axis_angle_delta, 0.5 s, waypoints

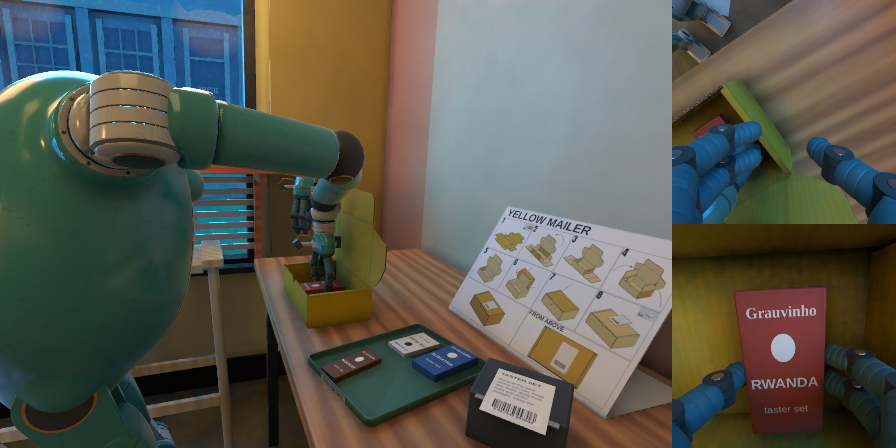R 490 17 38, 0 0 -100, 25 97 0, 53, tips 0 -35 146, 12 35 147, -12 35 147. L 503 141 172, 0 1 -100, 78 63 1, 34, tips 0 26 145, 12 -25 146, -12 -25 146. Base. Camera -39 -792 401, 56 80 -20, 82 -57 3

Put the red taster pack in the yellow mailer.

right position: -0.1 0.0 -1.9; rotation: 0.39 -0.92 -0.06 0.2; gripper: 3.9; thumb: 0.0 1.1 -0.2; index: 0.0 -0.9 -0.1; middle: 0.0 -1.0 -0.1
left position: 0.0 0.0 0.0; gripper: 3.4; thumb: 0.0 0.0 0.0; index: 0.0 -0.1 0.0; middle: 0.0 -0.1 0.0
base: 0.0 0.0 0.0
